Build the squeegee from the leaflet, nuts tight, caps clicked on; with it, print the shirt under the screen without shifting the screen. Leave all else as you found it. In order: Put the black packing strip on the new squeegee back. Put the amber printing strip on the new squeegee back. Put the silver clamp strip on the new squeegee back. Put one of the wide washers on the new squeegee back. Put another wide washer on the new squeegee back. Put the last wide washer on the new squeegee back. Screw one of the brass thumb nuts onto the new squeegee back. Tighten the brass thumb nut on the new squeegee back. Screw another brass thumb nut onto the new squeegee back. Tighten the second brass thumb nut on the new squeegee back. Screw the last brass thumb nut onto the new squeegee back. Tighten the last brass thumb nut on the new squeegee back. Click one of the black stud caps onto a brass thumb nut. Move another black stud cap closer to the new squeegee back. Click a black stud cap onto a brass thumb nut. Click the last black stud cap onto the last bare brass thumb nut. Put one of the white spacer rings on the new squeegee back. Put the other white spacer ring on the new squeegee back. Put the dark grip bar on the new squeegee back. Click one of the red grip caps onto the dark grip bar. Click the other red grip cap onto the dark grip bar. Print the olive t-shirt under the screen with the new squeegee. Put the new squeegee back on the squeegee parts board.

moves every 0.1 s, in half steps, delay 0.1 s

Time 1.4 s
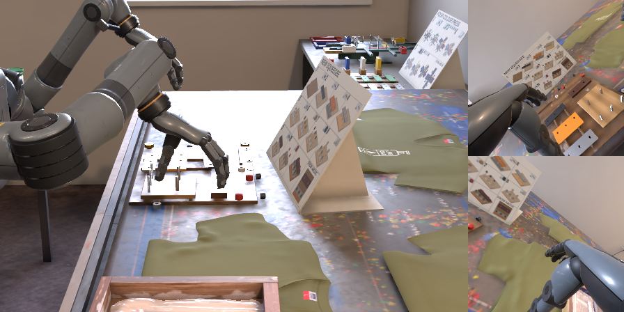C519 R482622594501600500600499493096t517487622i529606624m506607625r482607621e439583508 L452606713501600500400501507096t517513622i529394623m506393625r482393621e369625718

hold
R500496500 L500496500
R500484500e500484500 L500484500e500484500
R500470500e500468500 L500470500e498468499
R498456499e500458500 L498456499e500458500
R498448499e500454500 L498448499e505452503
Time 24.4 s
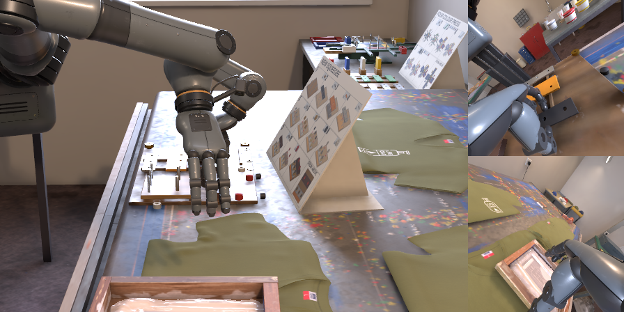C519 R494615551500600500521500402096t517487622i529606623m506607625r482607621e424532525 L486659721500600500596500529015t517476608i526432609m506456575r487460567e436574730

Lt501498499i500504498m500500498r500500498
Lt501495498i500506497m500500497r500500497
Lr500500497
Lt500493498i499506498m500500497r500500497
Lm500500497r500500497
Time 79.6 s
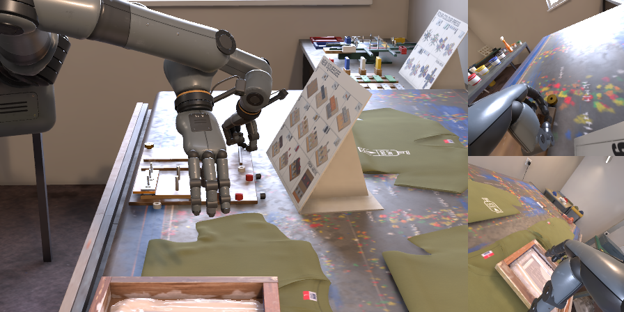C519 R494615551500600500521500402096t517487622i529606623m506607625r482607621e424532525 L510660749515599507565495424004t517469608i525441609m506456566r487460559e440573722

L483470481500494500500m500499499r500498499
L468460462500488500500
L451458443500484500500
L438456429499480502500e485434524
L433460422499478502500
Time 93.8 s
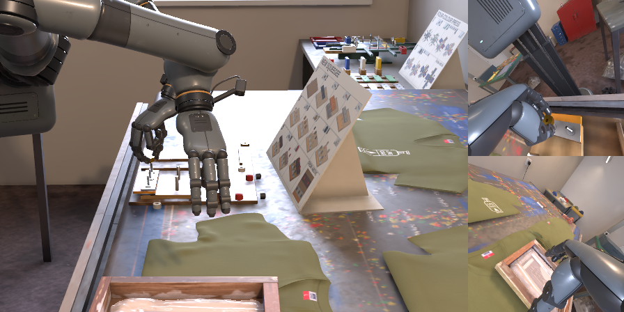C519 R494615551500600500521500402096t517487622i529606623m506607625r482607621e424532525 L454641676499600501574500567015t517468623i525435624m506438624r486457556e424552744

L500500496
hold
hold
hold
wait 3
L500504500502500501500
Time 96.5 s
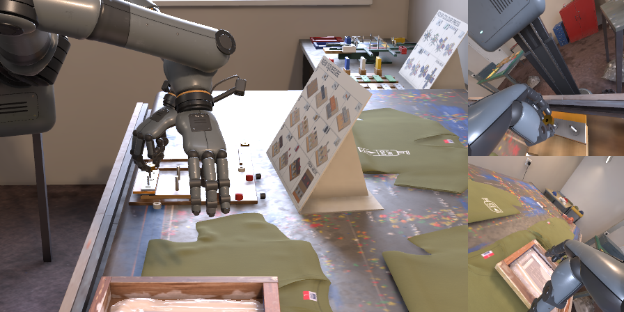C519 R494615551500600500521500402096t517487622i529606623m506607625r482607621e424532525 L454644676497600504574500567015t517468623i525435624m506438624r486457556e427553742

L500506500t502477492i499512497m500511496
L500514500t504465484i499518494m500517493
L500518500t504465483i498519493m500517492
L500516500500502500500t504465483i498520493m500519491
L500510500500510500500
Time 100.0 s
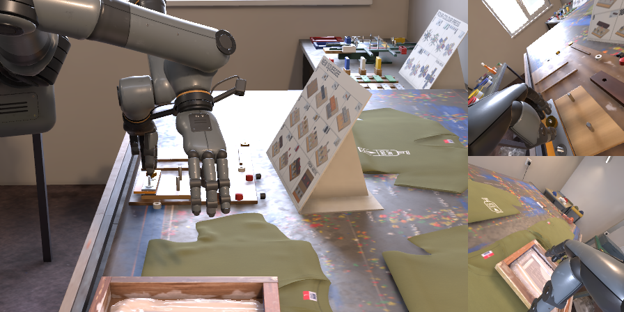C519 R494615551500600500521500402096t517487622i529606623m506607625r482607621e424532525 L454646674505600497531496405025t517474624i525433625m506433625r487459565e442542714

L499500502497392505500
L501502503495392504500
L501502503496392503500
L499502502498392504500e470520559
L499500502498392504500
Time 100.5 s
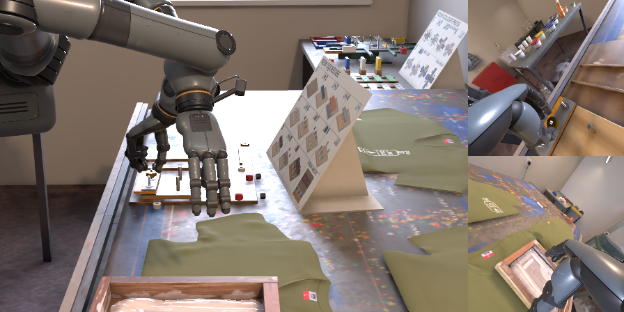C519 R494615551500600500521500402096t517487622i529606623m506607625r482607621e424532525 L453646675503600498597497476024t517474624i525433625m506433625r487460567e437551728

L499500502498392504500
L499500502499392502500
L499502502499392502500
L498502504499392502500
L497500501500392500500e427488558
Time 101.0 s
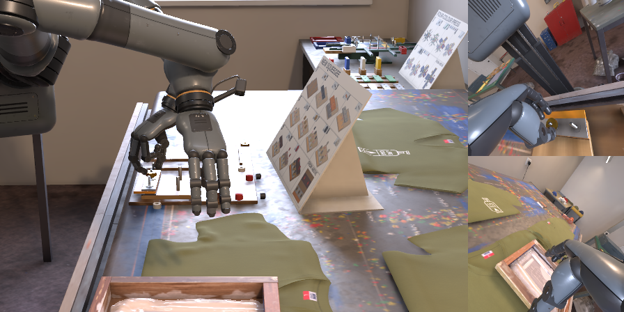C519 R494615551500600500521500402096t517487622i529606623m506607625r482607621e424532525 L454646675501600500571500570024t517474624i525433625m506433625r487460567e423553746

L497500501500392500500
L497500501500396500500
L498500499500418500500
L500498500499442497500
L500500500499470497500
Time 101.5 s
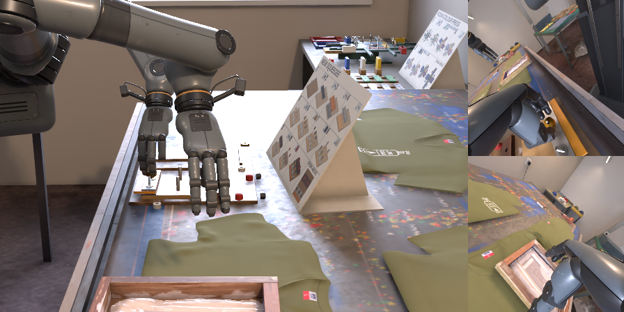C519 R493614551500600500521500402096t517487622i529606623m506607625r482607621e424532525 L453646675499600500491500600024t517474624i525433625m506433625r487460567e409548754

hold
hold
hold
hold
Rt505503501i500502499
Rt534523502i501509496m500508499r500503499
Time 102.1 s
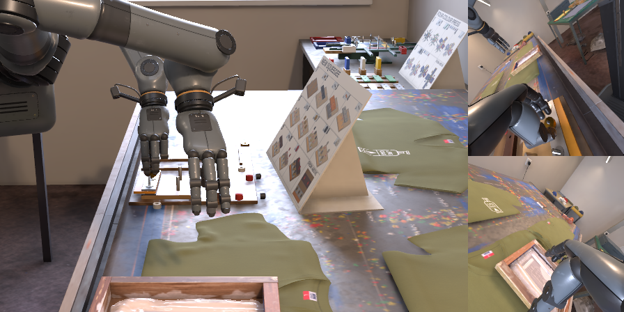C519 R494615551500600500521500402096t518488622i529606623m506607625r482607621e424532525 L453646675500600500483500599024t517474624i525433625m506433625r487460567e408547754

Rt557553490i503525485m500520496r499512495
Rt554580470i504534476m500537484r498524488
Rt517589454i503528477m500535480r497527484
Rt488567461i502516485m500520487r497524482
Rm500510491
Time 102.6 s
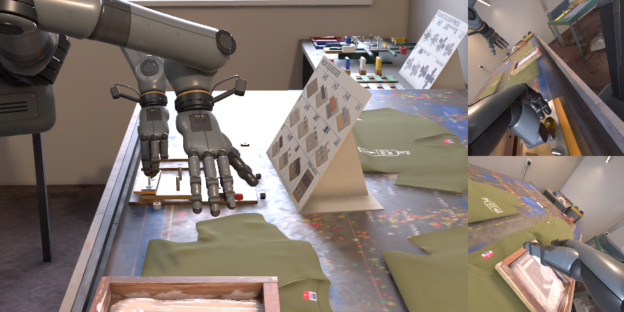C519 R494615551500600500521500402039t576588581i533639601m506648606r479637605e424532525 L453646675500600500483500599024t517474624i525433625m506433625r487460567e408547754

Rt487512494i501504495m500505495r499507492
Rt493505498i500504495r500503497
R500498504500502500500t494504499i500502497
R500498509500506500500
R501494530501520503500i500502498m500500499
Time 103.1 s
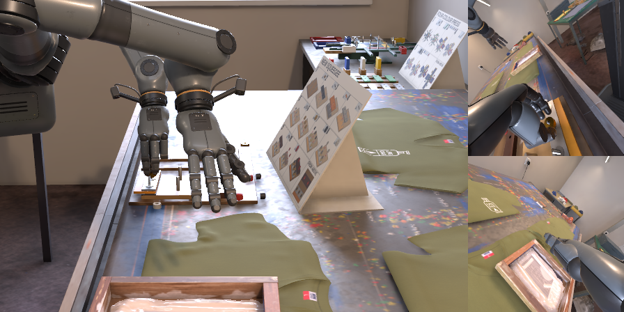C519 R493614552500600500519500402028t559603574i533641599m506653601r478644597e425532524 L453646675500600500483500599024t517474624i525433625m506433625r487460567e408547754

R502488563502542505500t499500500
R503482591502560508500m500499500
R504480609502572508500i500502497m500500501 L502500501
R502482604501566510500m500500501e611546543
R500488578500550509500e578512545
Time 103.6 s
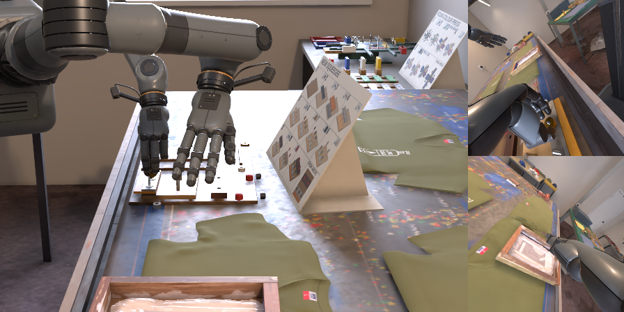C519 R494610575495600504467502406029t558603574i533642597m506653601r478644597e453545530 L454646675500600500483500599024t517474624i525433625m506433625r487460567e408547754

R500490555499538506500i500502498m500499500e551494540
R499492547500532504500i500501498e541496534
R499496547500532504500i500502498m500500499e537502532
R501498564499544506500m500499500
R503500593499562511500i500499500m500499500
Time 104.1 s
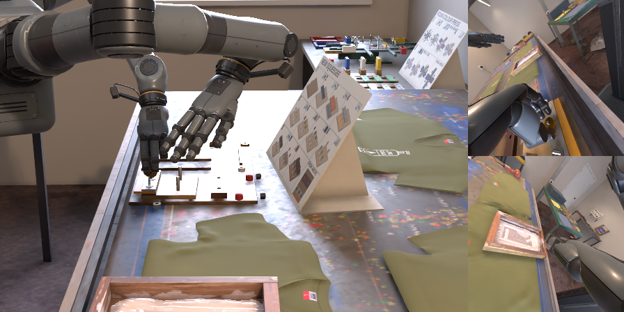C519 R494608590491599505436499423027t558603574i533644595m506649606r478644597e465545540 L453645675500600500483500599024t517474624i525433625m506433625r487460567e408547754

R502500616498576512500i500499501m500504495
R502502625497580514500
R500510616495576513500
R500524603495570513500e530524544
R498544586497558510500
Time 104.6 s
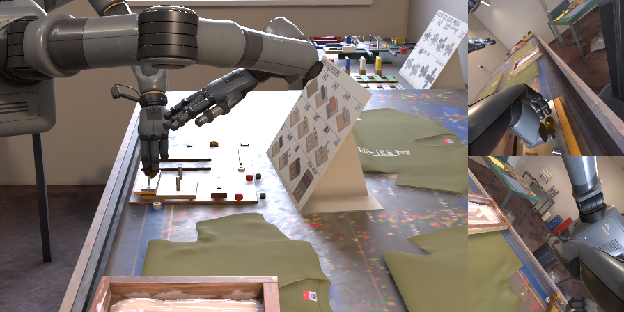C519 R495610620484598509403486482027t558603574i533643596m506650606r478644597e479552555 L453646675500600500483500599024t517474624i525433625m506433625r487460567e408547754

R501564569498546508500
R499580559498540508500m500499500
R500584555499536506500m500503496
R500586553499536506500
R500584553499536506500
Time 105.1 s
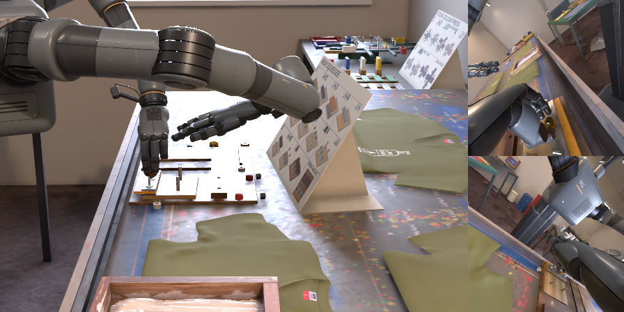C519 R495630637480597512405478520027t558603574i533643596m506649607r478644597e483564563 L453646675500600500483500599024t517474624i525433625m506433625r487460567e408547754

R499584552496536507500
R499586552496534507500
R500580550497532505500
R501572544497530505500
R500552532498522504500
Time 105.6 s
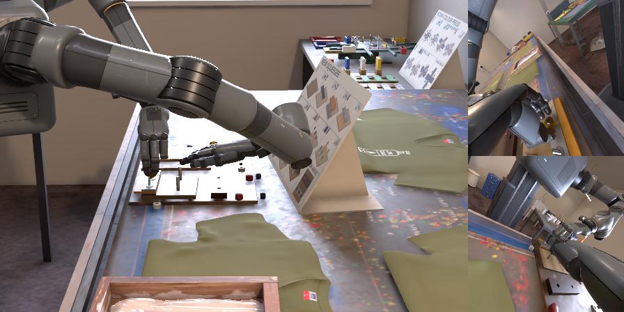C519 R496651651476596514417472549027t558603574i533643596m506650606r478644597e484577571 L453646675500600500483500599024t517474624i525433625m506433625r487460567e408547754

R499530518500512500500m500499500
R499514506501506498500m500503496
Rm500504495
hold
R500500500
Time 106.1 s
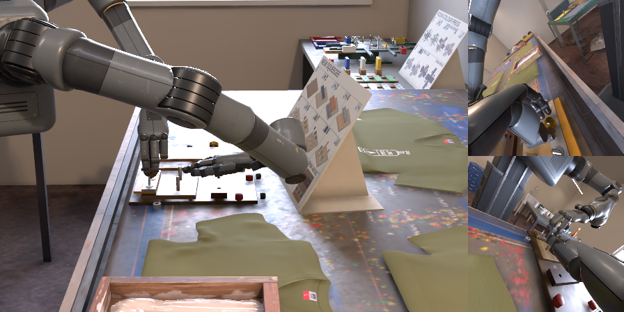C519 R496655653477596516420472554027t558603574i533643596m506650606r478644597e484580572 L453646675500600500483500599024t517474624i525433625m506433625r487460567e408547754

hold
Rm500499500
Rm500503496
Rm500504495
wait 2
R500504500
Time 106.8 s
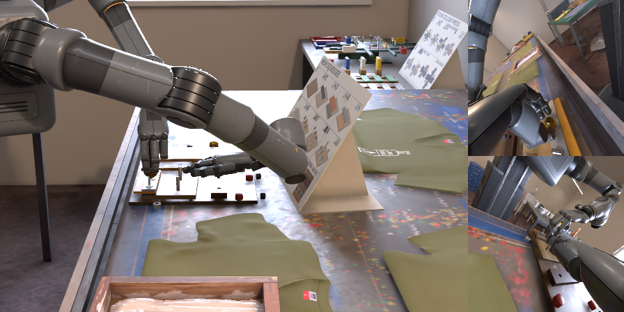C519 R496655653477596516420472554027t558603574i533643596m506650606r478644597e484580572 L453646675500600500483500599024t517474624i525433625m506433625r487460567e408547754

R500512500
R501524498m500499500
R504534497m500503496
R504536497e499514513
R501534498
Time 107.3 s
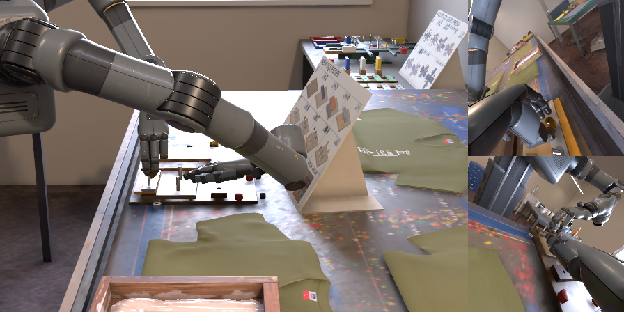C519 R496661653477596516420472554026t558603574i533643596m506648607r478644597e484584574 L453646675500600500483500599024t517474624i525433625m506433625r487460567e408547754

R500526500
R498520499
R501518498
R501518498m500503496
R500516500498500499500m500502497
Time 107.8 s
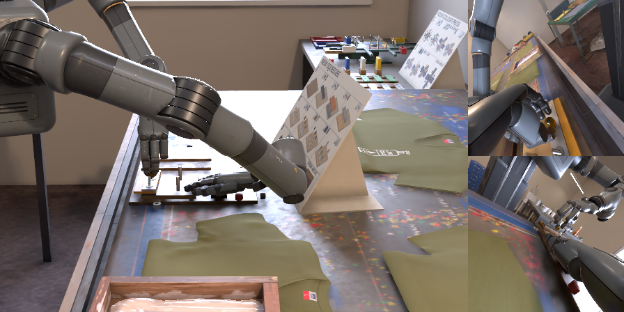C519 R496667653477596516420472553028t558603574i533643596m506652603r478644597e483587576 L453645675500600500483500599024t517474624i525433625m506433625r487460567e408547754

Rm500501498
R497508501m500500499
Rm500497503
Rm500499500
Rm500496502 L500500500
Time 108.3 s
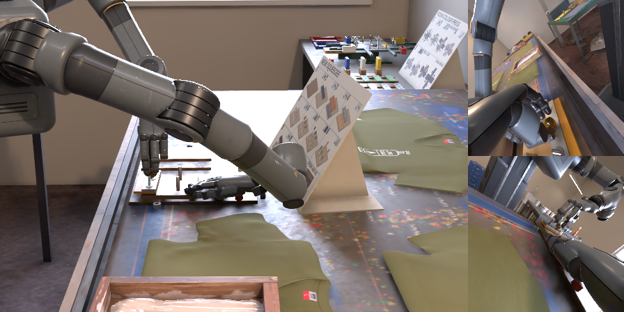C519 R496668653476596517421470553029t558603574i533643596m506654601r478644597e483588577 L453646675500600500483500599024t517474624i525433625m506433625r487460567e408547754

Rm500499499 L500502500t500497500i500503500m500503500
R500506500m500497500 L502510501t500495500i500505500m500505500
Ri500499501m500498500 L502518501m500505500
Rm500495504 L502514501t500496500i500505500m500502500
Ri500498502m500498503 L501506503500502500500t500496499i500502499m500502499
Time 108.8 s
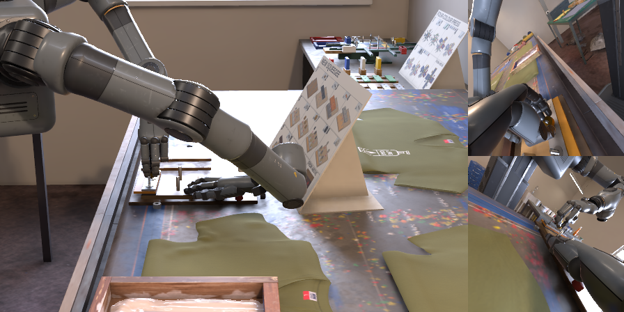C519 R496668653476596516421471553030t558603574i534644595m506654597r478644597e483588577 L454648675500600500483500599018t517471624i525437625m506436625r487460567e409549754

Ri500497503m500498504 L501502503500510500500t501485496i499507498m500507497r500500498
L501502503500520500500t503475491i499512496m500512495r500500497
Rm500497505 L502502501500538500500i499513496
Ri500497503 L500504500500556500500t502481493i499511496m500510496r500500497
Ri500497504m500496505 L500504500499574502500r500500497
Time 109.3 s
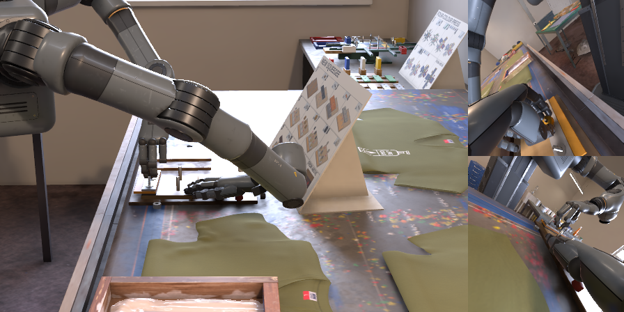C519 R496668653476596516421471553030t558603574i533643595m506655599r478644597e483588577 L454648675501600500511500599014t517468623i525438625m506437624r487460564e412552753

Rm500496505 L500504500499592502500t502479492i499511496m500511495e566516459
Ri500497504m500497503 L502504501500606500500t503475491i499512496m500512495r500500497
Rm500497503 L502504501500616500500t503474490i499513496m500513495
Rm500497504 L500504500500620500500r500500497
Rm500498503 L500502500502620501500m500512495r500499498
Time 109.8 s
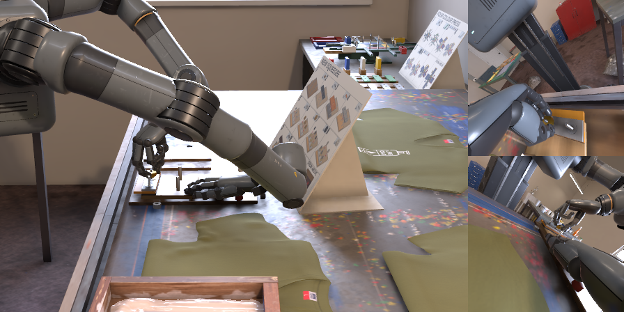C519 R496668653476596516421471553030t558603574i533643596m506654599r478644597e483587577 L454648676500600498589501547014t517469623i525438624m506437624r487460559e430556739

Ri499496504m500497504 L500502500502620501500
Rm500495506 L501502498502622501500e554482415
L500502500500620500500r500499499
Rm500495506 L498502499500620500500
Rm500494507 L498502499502620501500
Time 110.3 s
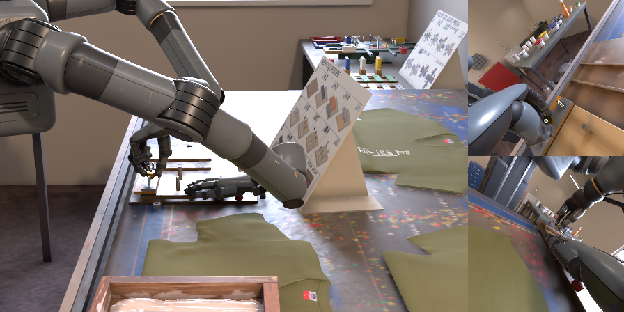C519 R496668653476596516421470553029t558603574i533643596m506654600r478644597e483587577 L455648675499600499582500442014t517469623i525438624m506438624r487458557e442551719

Ri499496504 L498502499502622501500e515458444
Rm500494507 L497502501500620500500
Ri499496505m500494507 L499500502500620500500
Rm500494507 L499500502500622500500
L499500502500616500500t502480493i499509497m500509497r500499499
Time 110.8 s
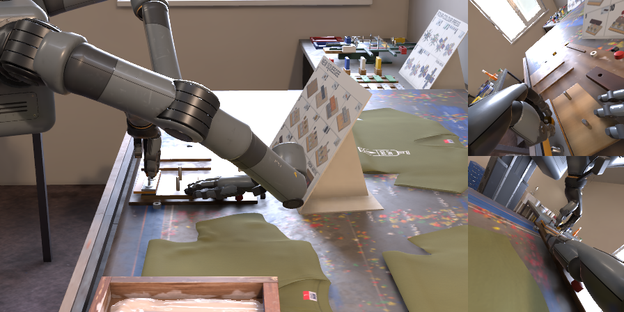C519 R496668653475595517421470553029t558603574i533642597m506654601r478644597e483588577 L454648675499600501484500401014t517469623i525438624m506438624r487458557e443539709

Ri500497503 L499500502500594500500t500493498i500503499m500503499r500499500
L499498502500564500500t500501500i500499500m500499500r500501500
Ri500498502 L501496503500518500500t500501500i500499500r500501501
L501494503500472500500t500501500i500498500m500498500e501502498
Rm500495506 L501492503500430500500t500501500i500498500m500498500
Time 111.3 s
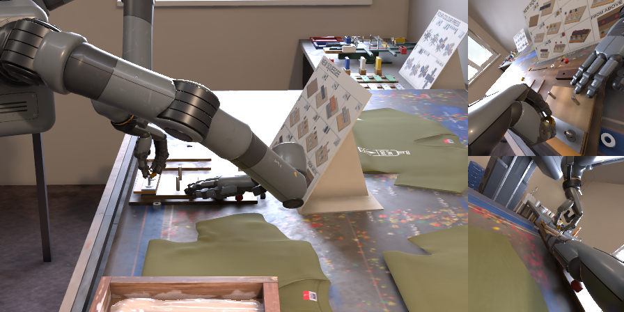C519 R496668653475595517421470553028t558603574i533642597m506653601r478644597e483588577 L454648675499600501449501414020t517472624i525436625m506436624r487458557e441534708

Ri500498502m500495505 L500490500501404498500t500502500i500497500m500497500
Rm500496505 L500490500501392498500
L500492500500390500500r500501502
Ri500499502m500495505 L500496500500392500500r500501505
Rm500493507 L499500502500392500500r500502506e497536535
